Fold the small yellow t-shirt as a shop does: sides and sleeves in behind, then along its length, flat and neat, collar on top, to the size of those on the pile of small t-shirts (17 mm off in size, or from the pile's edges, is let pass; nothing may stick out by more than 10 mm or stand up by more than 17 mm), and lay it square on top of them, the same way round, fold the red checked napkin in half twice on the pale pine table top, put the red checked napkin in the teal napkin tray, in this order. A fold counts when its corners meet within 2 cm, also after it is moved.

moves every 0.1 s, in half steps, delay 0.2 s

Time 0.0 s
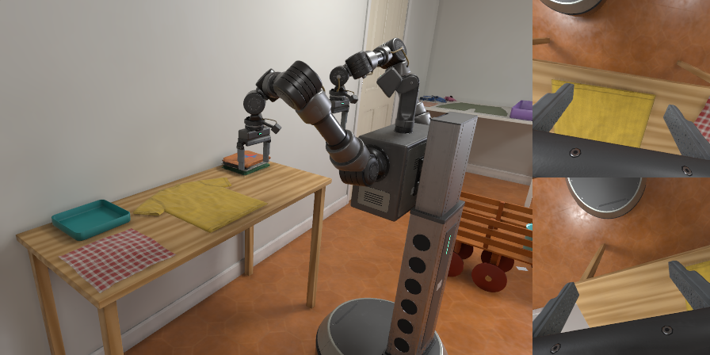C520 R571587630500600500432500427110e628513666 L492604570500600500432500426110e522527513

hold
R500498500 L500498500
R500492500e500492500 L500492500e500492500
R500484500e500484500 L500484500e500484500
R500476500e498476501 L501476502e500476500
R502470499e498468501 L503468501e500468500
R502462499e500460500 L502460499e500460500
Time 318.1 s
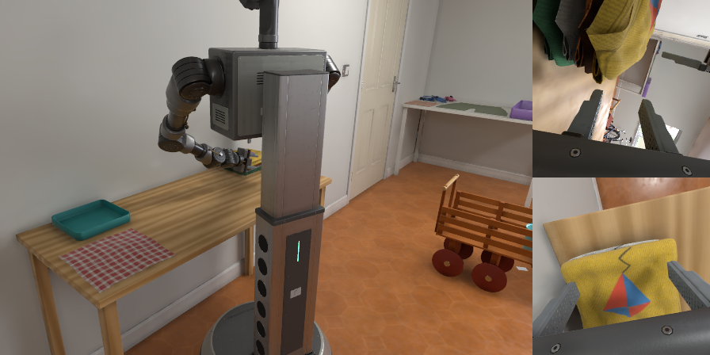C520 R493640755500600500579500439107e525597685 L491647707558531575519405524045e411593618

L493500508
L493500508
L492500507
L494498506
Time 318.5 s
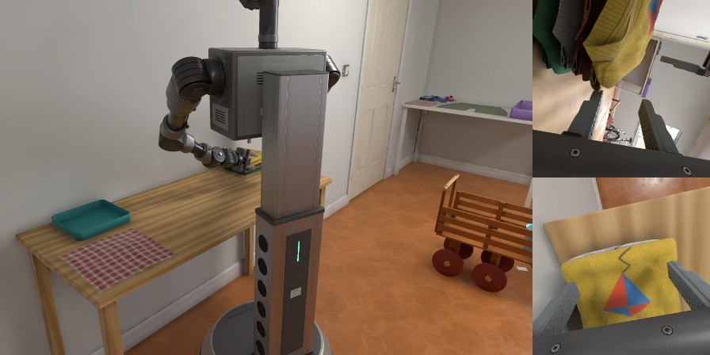C520 R493640755500600500579500439107e525597685 L490647709558531575519405524045e411592618

hold
L498500501
hold
L500500500
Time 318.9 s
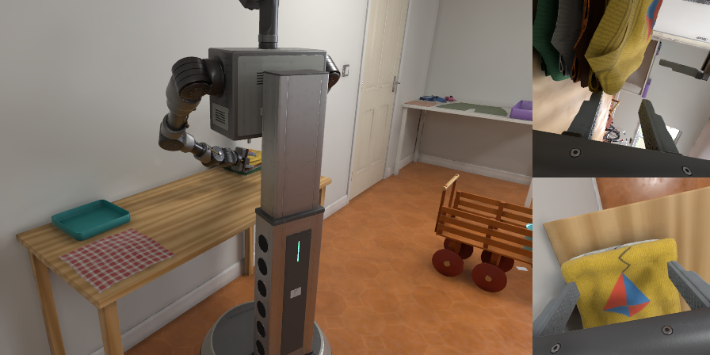C520 R493640755500600500579500439107e525597685 L489647710558531575519405524045e411592618

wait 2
L498500501
L497500502
L496500505499500498500
L496500505
L497500504
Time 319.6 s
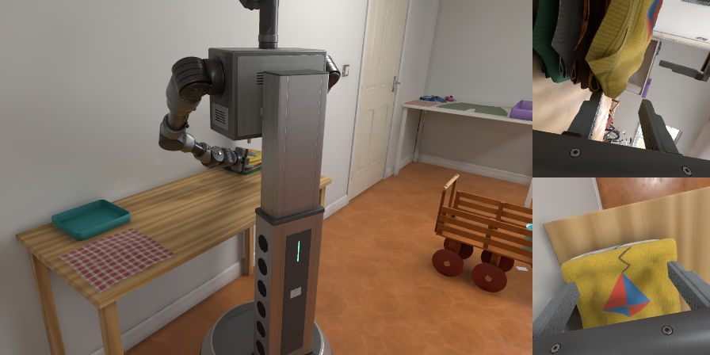C520 R493640755500600500579500439107e525597685 L488647710558531575519405524045e411592619

hold
L501500497
L507500492
L511500487
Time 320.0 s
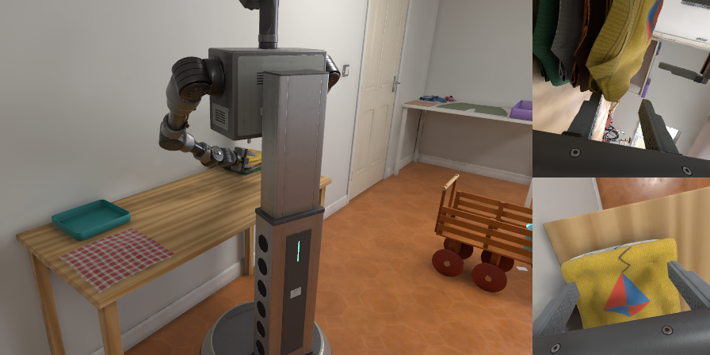C520 R493640755500600500579500439107e525597685 L488647711558531575518405525045e411592619

L515498482
L513496482
L509496479498500501500
L502494478497500502500
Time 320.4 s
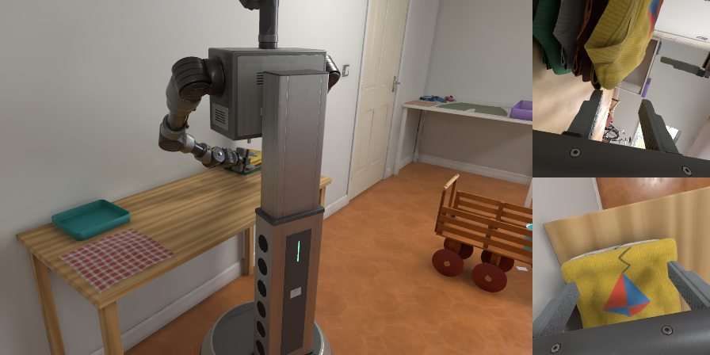C520 R493640755500600500579500439107e525597685 L490647707558531575518405525045e411593617

L495492475497500504500
L490490474496500505500
L486490471495500503500
L485488474495500503500
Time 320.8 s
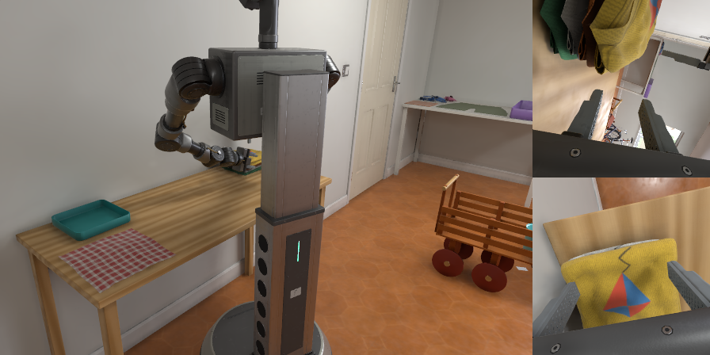C520 R493640755500600500579500439107e525597685 L490645703557534575521406527045e406592616

L484488475495500503500e469482497
L484486479496500505500
L482488480496500505500
L483488482494500506500
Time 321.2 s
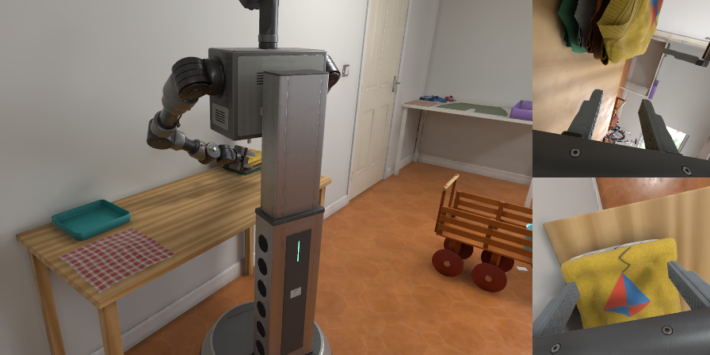C520 R493640755500600500579500439107e525597685 L486643697556538574523407530045e400588615

L483488482493500504500
L484488484495500503500
L485490485495500503500
L487490489495500503500
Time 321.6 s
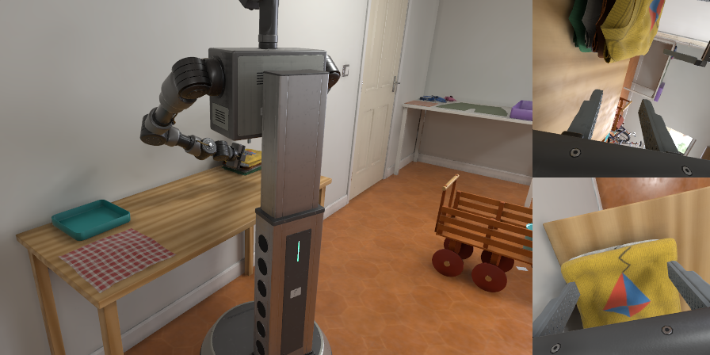C520 R493640755500600500579500439107e525597685 L483640694555543572525410534045e394585614

L488492491495502503500
L491492491
L493494495499500503500
hold
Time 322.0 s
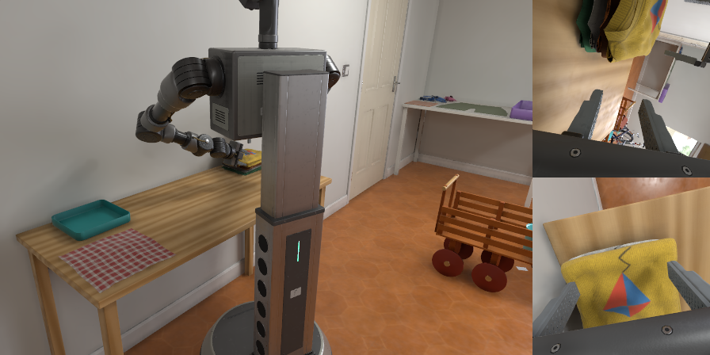C520 R493640755500600500579500439107e525597685 L480639692554546570528411537045e391582614

hold
hold
R500494500
R502486499501500502493
R503476498502500503500
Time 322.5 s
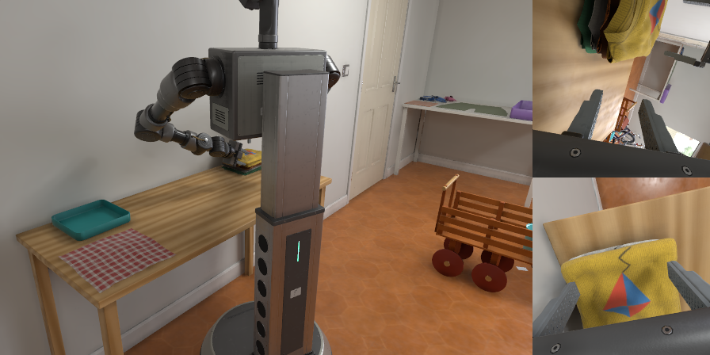C520 R493640755500600500579500439107e525597685 L480638691554546570528411537045e391582613

R503472496503500505489
R503470496503500505500
R503470498505500504496
R505470497505500504500
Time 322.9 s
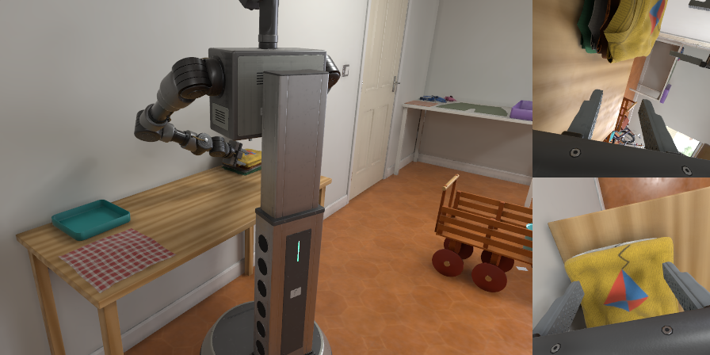C520 R493635754497600502579503439096e526598684 L480638691554546570528411537045e391582613

R503470498e507502501
R503476496502500503500e506500503
R502482499502500503500
R502490499
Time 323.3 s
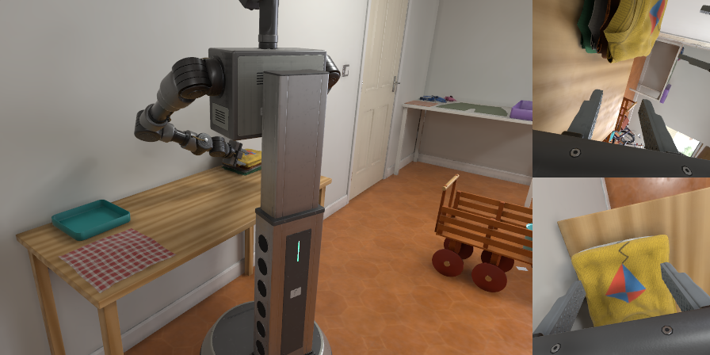C520 R494629754495600505579507439092e527598684 L480638691554546570528411537045e391582613

R500496500500500500497
hold
hold
hold
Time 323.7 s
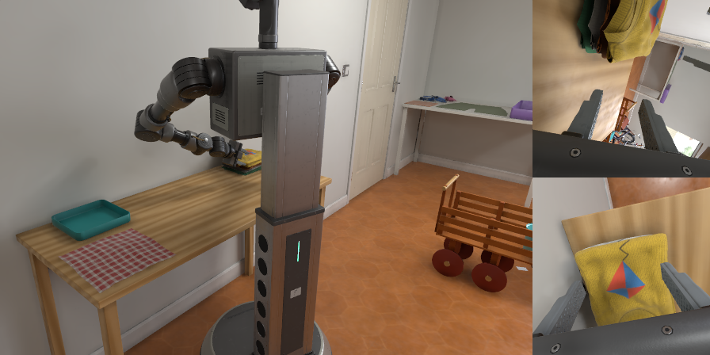C520 R494627754493600505579509439092e527598684 L480638691554546570528411537045e391582613

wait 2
B499500498
B498500491
B495500481
R503498498 B492500470
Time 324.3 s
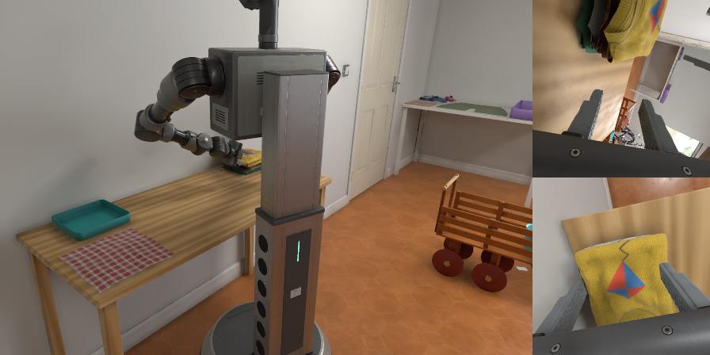C520 R495627754494600505579508439089e528598683 L481638691554546570528411537045e391582614

B490500460
R506498499 L504498500 B488501451
B485501443
B484501437
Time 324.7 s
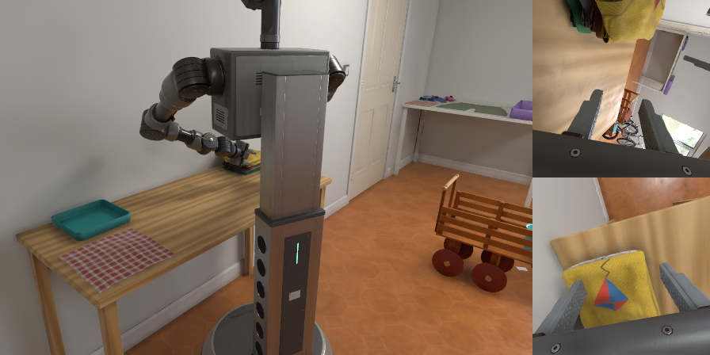C520 R514627751494600506573508432089e542598677 L494638690561546565532411534045e398582623

R501500497 B482501431
L501500497 B481501425
L503500496 B480502421
R502498499 B479502419
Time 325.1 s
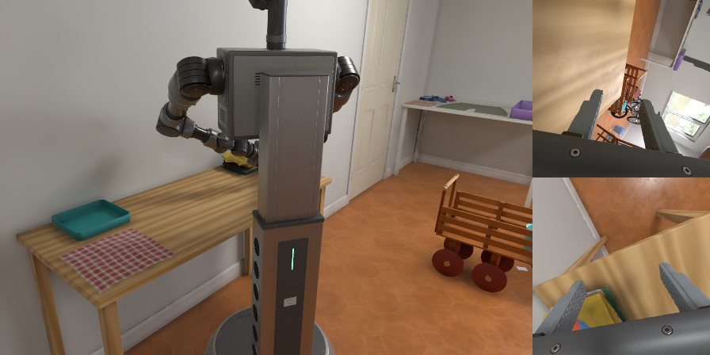C520 R551627740495600507558508419089e566598661 L520638685572546552538411527045e414582638

L502498499 B479502419
B479502419
R499498498 B479502420
B480502425
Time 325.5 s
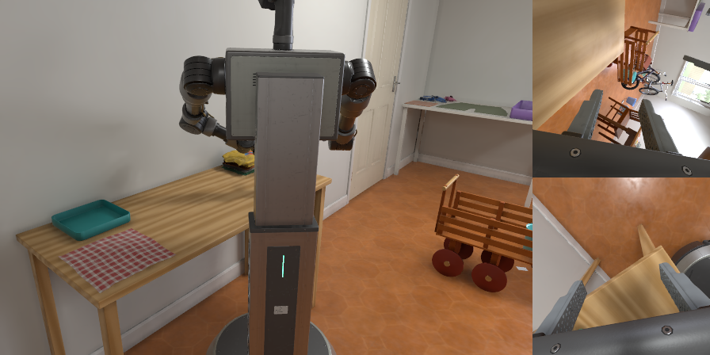C520 R594627717497600508537508407089e589598636 L550638670582546533543411517045e436582651

B481501428
B482501432
B484501439
R498500501 L498500501 B487501447
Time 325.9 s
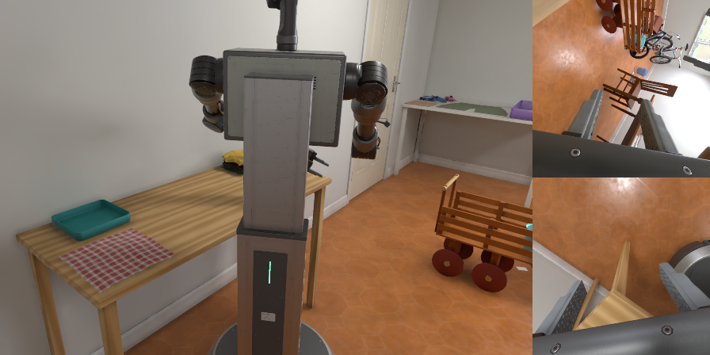C520 R628627686499600508515509402089e604598610 L574638651588546514546411507045e458582657

R497500502 B489501454
B491501464
R497500504 L497500502 B493501473
B495501483
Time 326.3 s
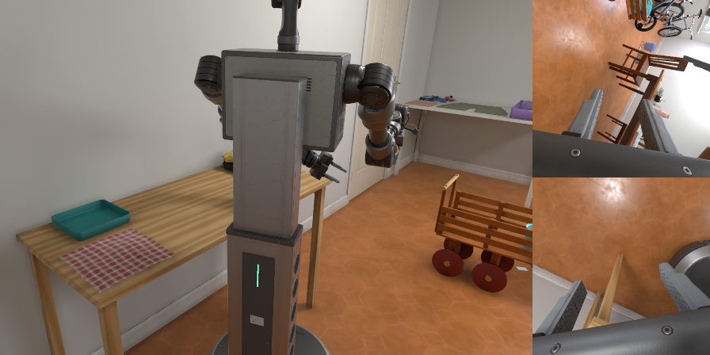C520 R646627661500600509500509400089e610598591 L588638635589546500546411500045e473582659

R497500504 L497500502
R497500502 B494501501
B485500506
B474500512
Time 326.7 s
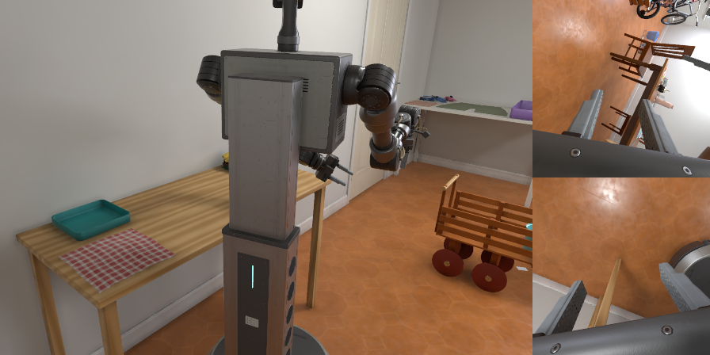C520 R650627654501600509496509400089e611598587 L590638630589546496546411498045e475582658

L498494492500500500500 B464500517
B454499521
R496496497 B446499525
L497500499 B441499526
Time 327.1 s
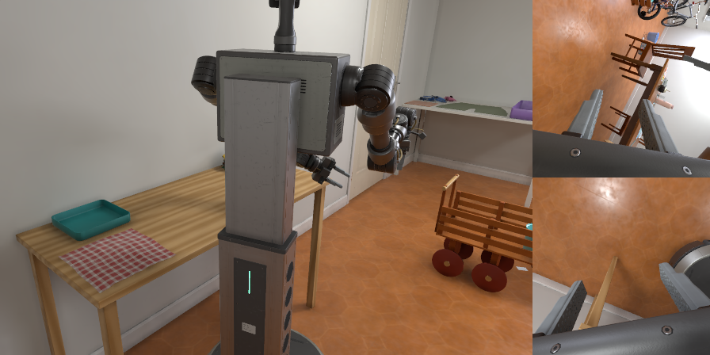C520 R642627647500600508499508400089e603598577 L583638621589547498547411500045e465582643

B436498527
B434498529
B432498528
B432498526
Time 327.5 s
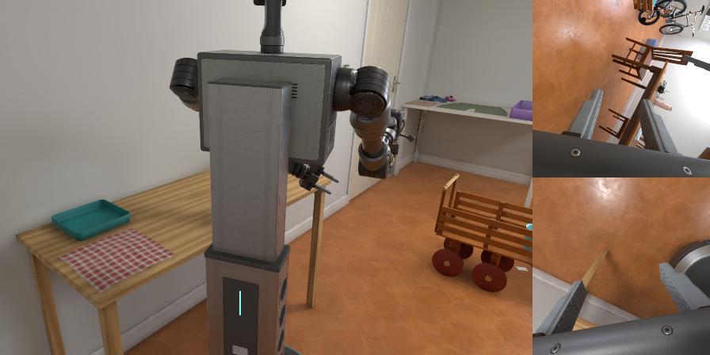C520 R623627633500600508507508401089e590598559 L567638603588547505546411504045e447582615

B436498526
B440498523
B447499520
B455499516
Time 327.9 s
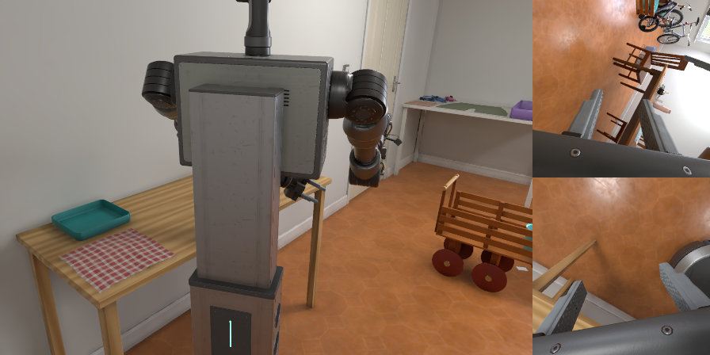C520 R605627614499600509514509401089e579598540 L552638580588546513546411507045e432582583

R504502503 B464499514
B475499510
B485500505
B495500502
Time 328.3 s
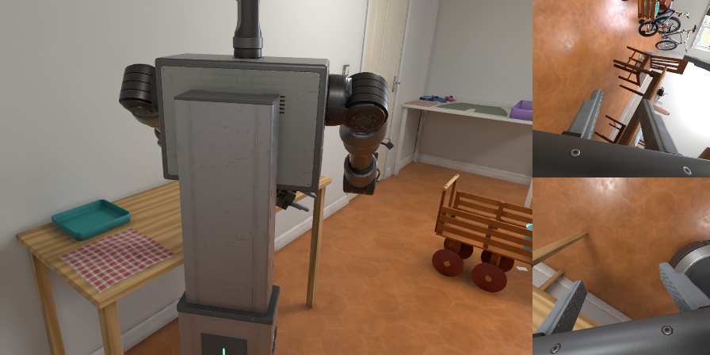C520 R595627602499600509519509402089e573598528 L543638565587546517545411509045e424582565

B500500506
B501500514
B500500525
R495496498 B499500534
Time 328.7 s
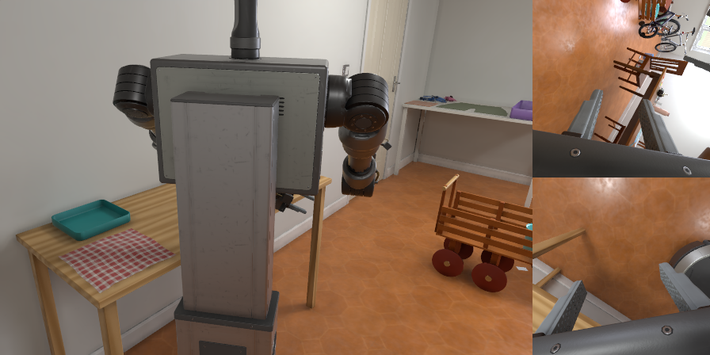C520 R593627602498600508521509403089e571598528 L542638564587547518545412510045e422582562

L496498497 B499500543
R497500502 B499500550
L498500501 B499500557
B499500564
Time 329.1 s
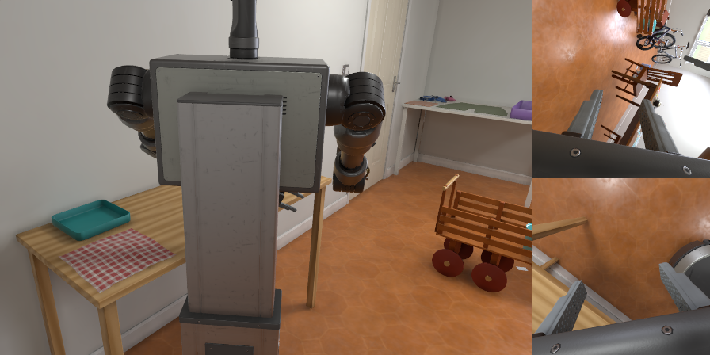C520 R576627612498600508531509405089e562598538 L529638569584546528544411515045e409582553

R497498499 B499500570
B499500574
L497500499 B498500577
B498500580
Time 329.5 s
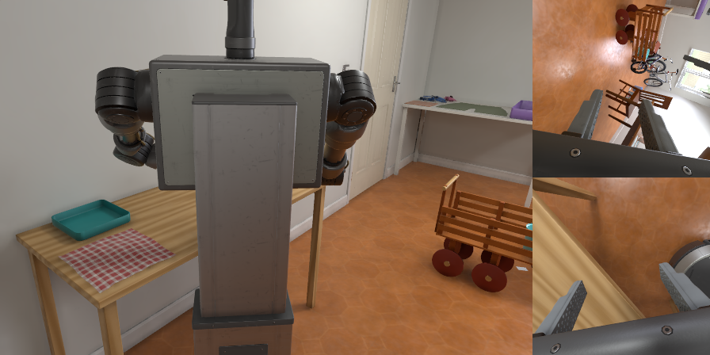C520 R544627627496600507549508413089e544598551 L506638575577547543540412523045e391582535

B498500581
B499500582
B499500582
B499500581
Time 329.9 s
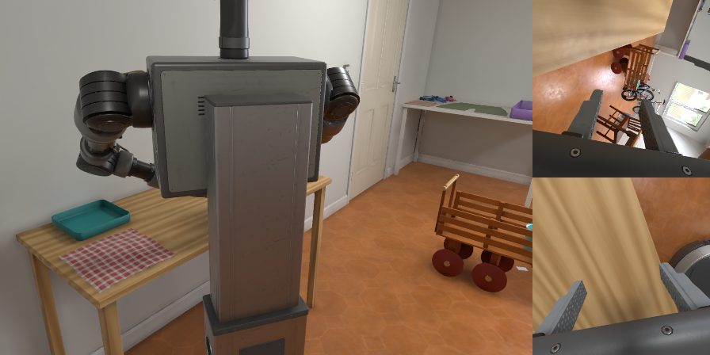C520 R501627634494600506568508428089e520598561 L478638575565547561533411532045e375582509

B498500578
B498500575
B499500571
B499500565
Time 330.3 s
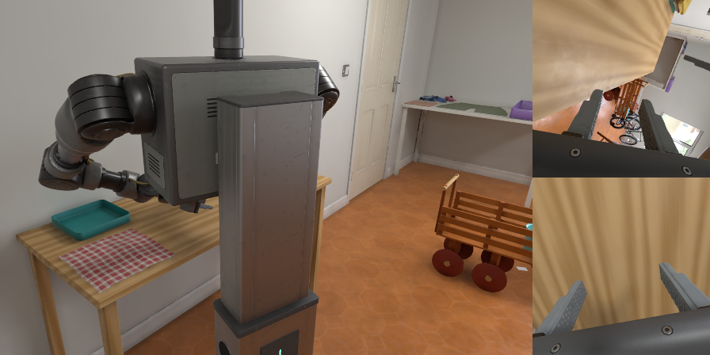C520 R459627632493600505584508446089e494598565 L450638569548547574525411539045e366582481

B499500558
B499500551
L503498501 B499500543
R503500501 B499500536
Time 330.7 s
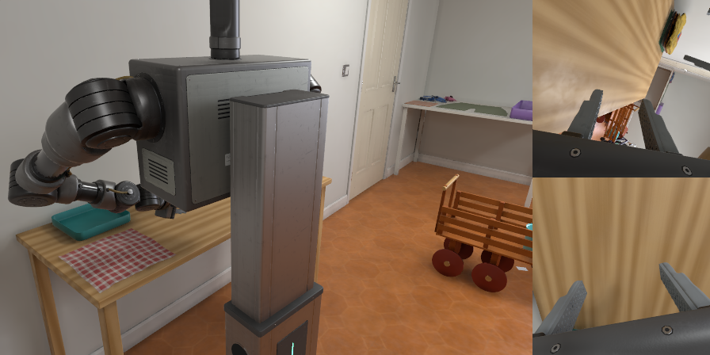C520 R426627623493600504592508462089e475598564 L429638560534546582517411543045e364582459

B500500527
R503500501 B500500516
R504500503 L502502503 B500500507
hold
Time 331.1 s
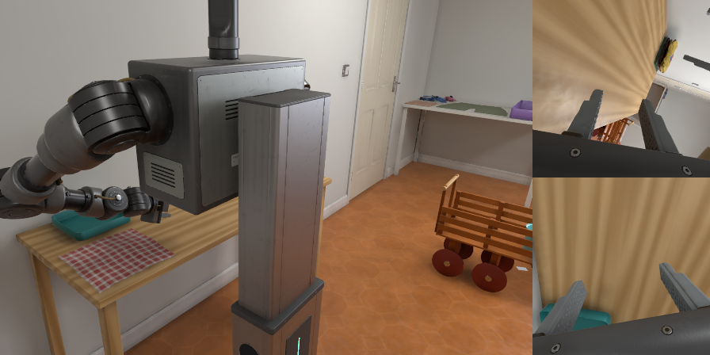C520 R411627616492600503596508472089e466598563 L420638553526546585513411545045e364582448

hold
L502498499
hold
hold
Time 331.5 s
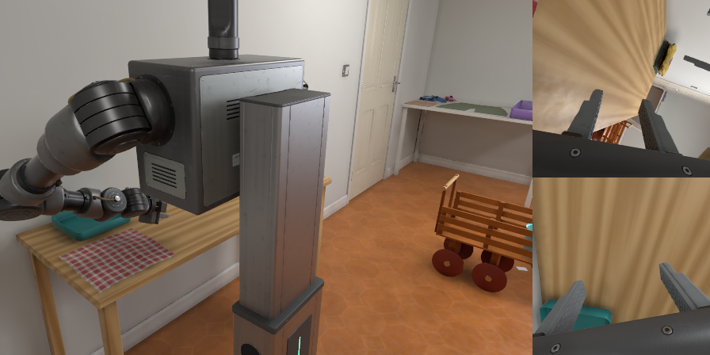C520 R410627616492600503596508472089e466598563 L419638553525547585513411545045e364582448

hold
L500500500
hold
hold
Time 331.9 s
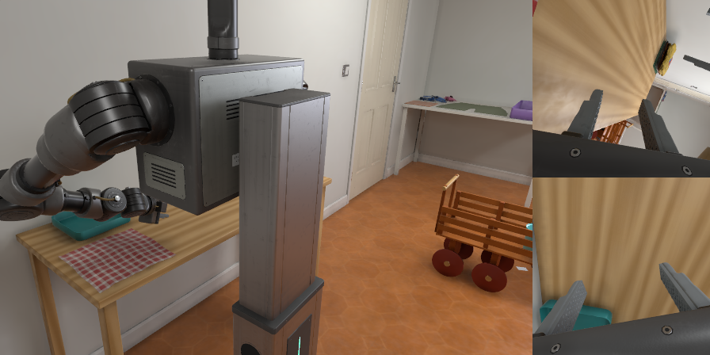C520 R410627616492600503596508472089e466598563 L419638553525547585512411545045e364582448

R499500498504504500500 L496498497
R497498495507508501500 L494498497497498499500
R498498492512510500500 L493498495496496497500
R497498490514512501497 L492498493495496498500
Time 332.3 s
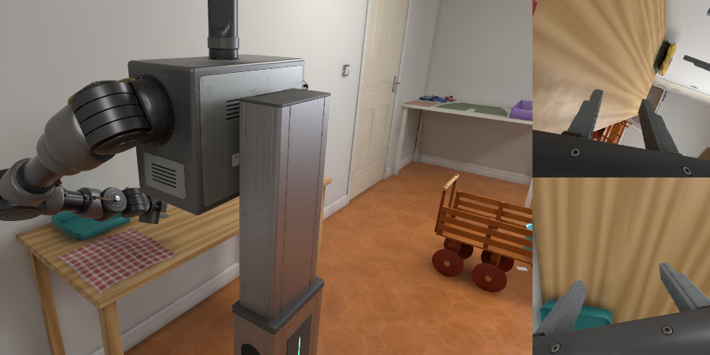C520 R410627616492600505595509471089e467599563 L419638553525547585512412545045e364581448

R496498489518514504500 L488496491495494498500
R495498487519516505500 L484494493495494498500
R494498485522518506500 L483496491494492497500
R491496484523520508497 L481494490492492498500
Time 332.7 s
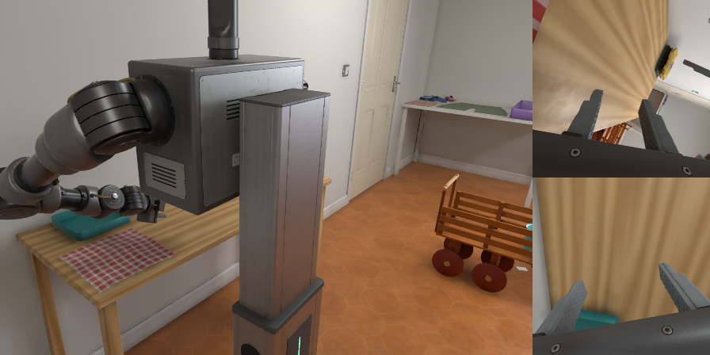C520 R409627614491598516592514463086e472603562 L417638552522549584510413549045e362580447

R493496483525520511500 L480494488491492496500
R492498482526518513497 L477494488491492496497
R491498480526518518500 L475496484489490497500
R490496478528516521500 L473494485487488498500
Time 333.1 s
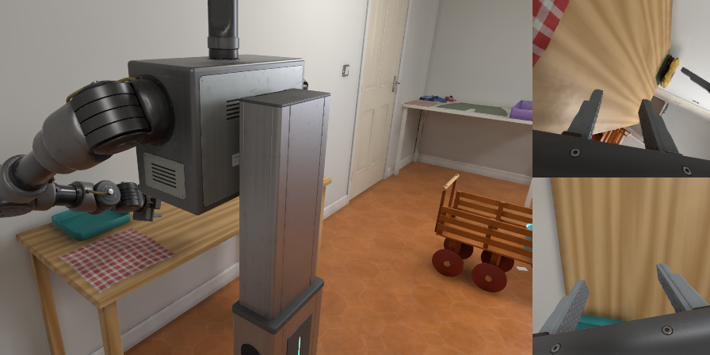C520 R408626611489593534585527454080e480605564 L413636550519554582505416554045e360578445

R491498475525514525500 L472494486486488496500
R490498474524512528495 L471494484486488496500
R487498473521508530500 L469496481485488494500
R486498471518506533497 L467494482485486494500e483470498
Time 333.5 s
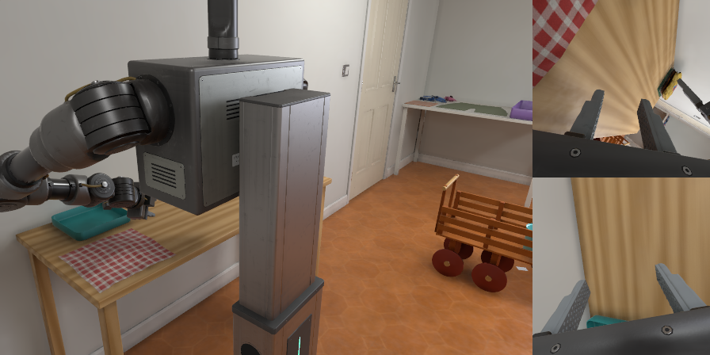C520 R406626606480583553574548453075e490603572 L407635546514560579498421561042e357574444

R486498471514502533500 L467496482485486494500e484470500
R489500472511498533500 L467496482485486494500
R487502473507494533500 L467498482485486494500
R488502470503490530495 L467498482486486496497
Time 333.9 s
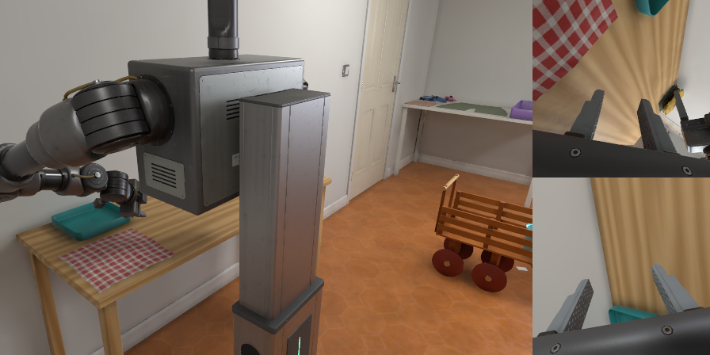C520 R403625600465568564559569458072e496594584 L400634543509567573489428568042e354569443

R489504472499488528500 L467498482486488496500
R490504469497486527497 L467498482485488494500
R488506470493484524500e527506499 L466500480485486494500
R488506470489482522500 L467502482485486494500
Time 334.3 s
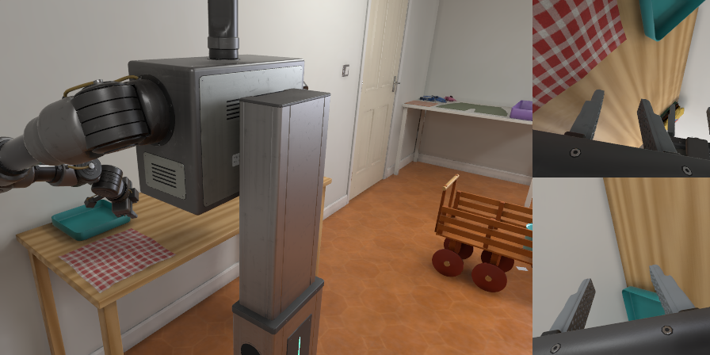C520 R400626595447558562545581463064e498586592 L394634539505574567480435573039e352564443

R489508472487480518500 L467504482485486494500
R489508472486480517495 L467502482484486495500
R487510473484478513500 L467504482484486495500
R487512473483478510497 L467506482486488496500
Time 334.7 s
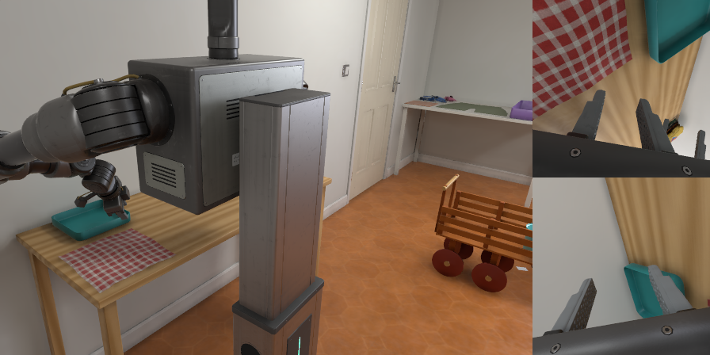C520 R398627589432553551537585462059e506590590 L387635535502580559469444577039e350560443

R489512472481478506500 L467508482486488496500
R489514472479478503500 L467508482485486494497e495480507
R488514470477478496500 L467508482485486494500
R487516473477478492495 L469510481485486494500
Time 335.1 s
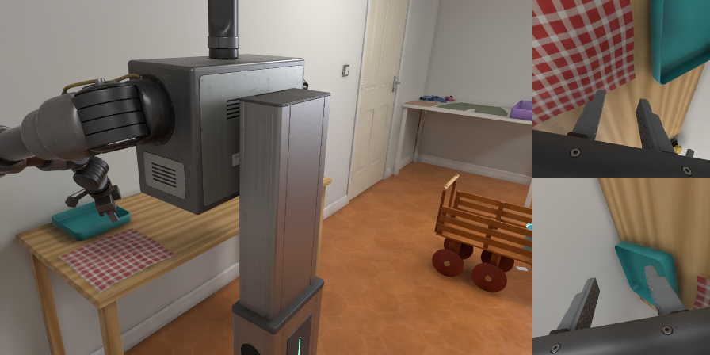C520 R395630583422553533538582457056e511589591 L380636531500586551461453579039e350557444

R487516473477480488500 L467512482485486494500
R489518472478482485497 L467512482485486494500
R488518470479482482500 L467512482486486496500
R489520472480484477497 L466514480485488497500
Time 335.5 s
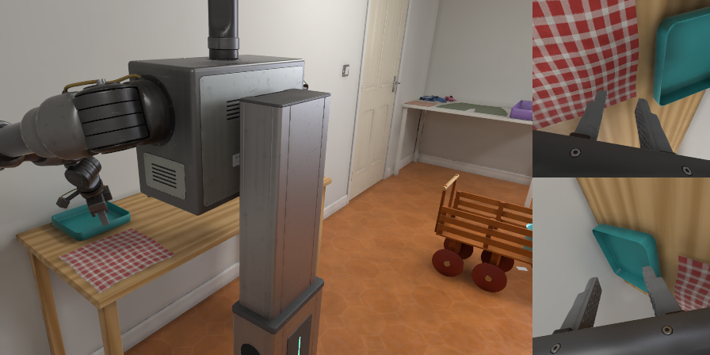C520 R393633578422561513549572451048e507585594 L373638528499591542451463579036e349555445

R487522473481486474500 L466516480484488495500
R487524473484488470500 L467516482485486494500
R489524472487492468500 L467516482485486494500
R489522472491494466495 L467516482486486496497
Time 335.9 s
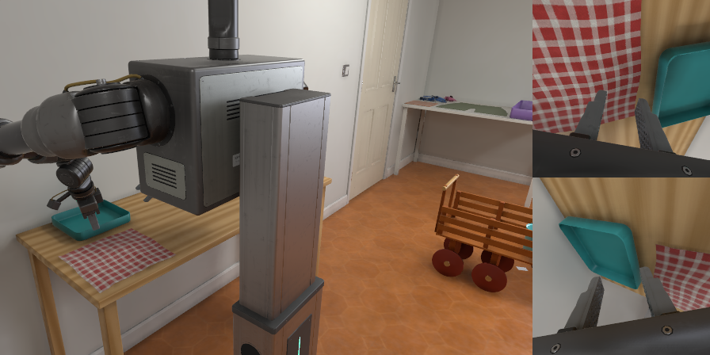C520 R390637572432573495564556447045e496581595 L366641524498595532443473577036e350554446

R489522472492496465500e410472486 L469516481486486496500
R487522473494498464500 L470518482486488496497
R488522475497502465500 L470518482486488496500
R491522475499504466496 L471516484488488495500
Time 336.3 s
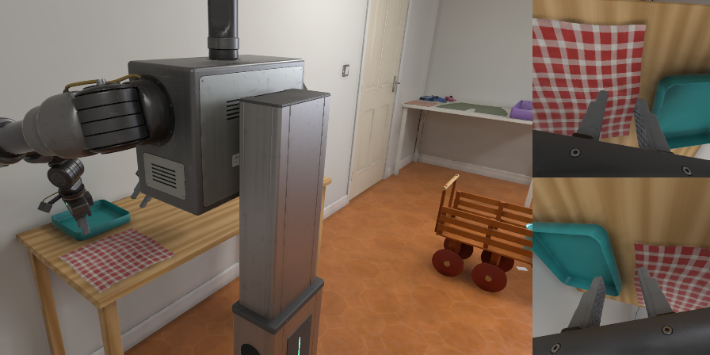C520 R388642566451586487577536447040e478577592 L360644520499597522434483573033e351555449

R492520477501504470500 L475514484489490497500
R491518480502506471500 L477514488489490497500
R492516482504506475500 L480512488491492496500
R493516483505506476497e433476457 L480510488492492498500
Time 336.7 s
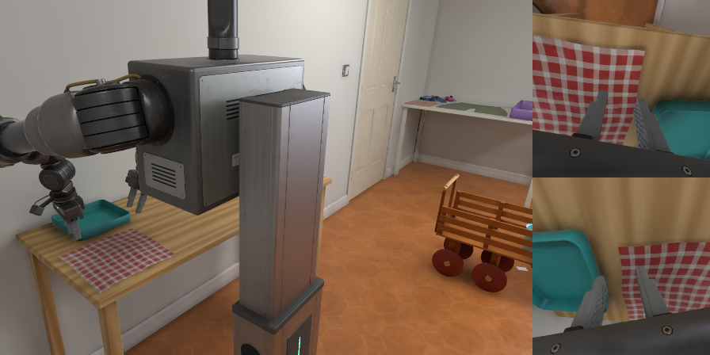C520 R386647561472595488581517445036e462573584 L354648517500599514428491569033e352555452

R494516485506506478500e438474459 L483510489492492498500
R495512487505508481500e446476461 L485510490492494498500
R496510489506506485500e455482463 L486510492495494498500
R495508491505506488500e461482467 L488506495496496500500
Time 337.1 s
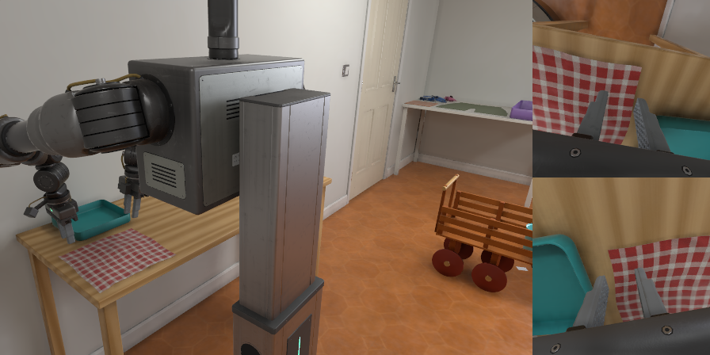C520 R384650558487599492581506441033e449569576 L350650515502600508424497565033e354556455

R497508490505504488500e468486467 L491506496497496499500
R498504492504504491500e475488475 L494504497497498499500
Re486492487 L496502497497498499500
R500500500
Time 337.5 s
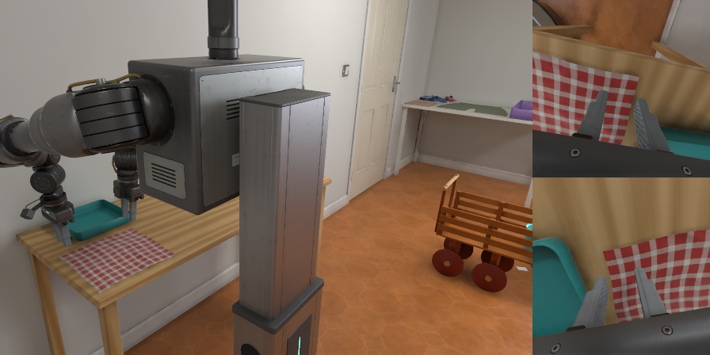C520 R383652556496600495578500438033e442566570 L348652513503600505422499563033e355556456

R501500502
hold
hold
R500504500 L499504498
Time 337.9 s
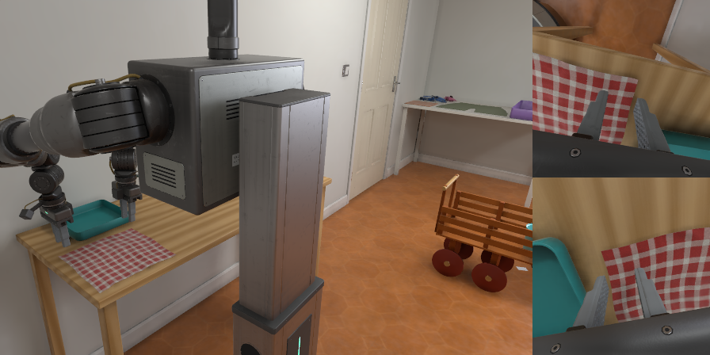C520 R383652556497600496578500438033e442565569 L348652513503600504422500563033e355556457

R501510502 L499510498
R501516502 L500516500
R502520503 L501520502
R502524503502500499500 L501524502
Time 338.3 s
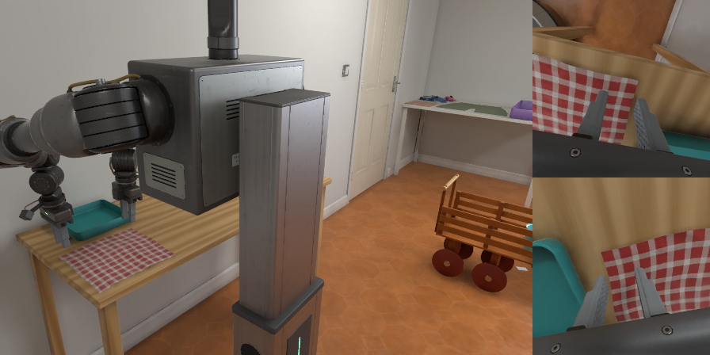C520 R383653556497600496578500438033e442566569 L347653513503600504422500563033e356557457

R502524503 L500524500498500501500
R500524500 L500524500
R501524502 L500524500
R504524503 L500524500
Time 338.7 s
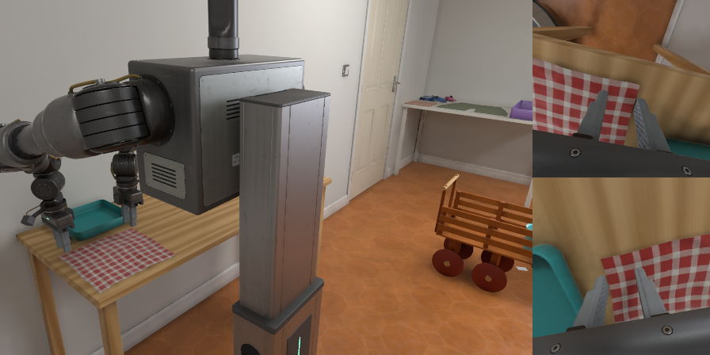C520 R384658557497600497578500438033e441568566 L347658513503600503422500563033e358560459

R502522503502500499500 L501522502
R503518501 L503518501
R500512500 L502512499
L499506498
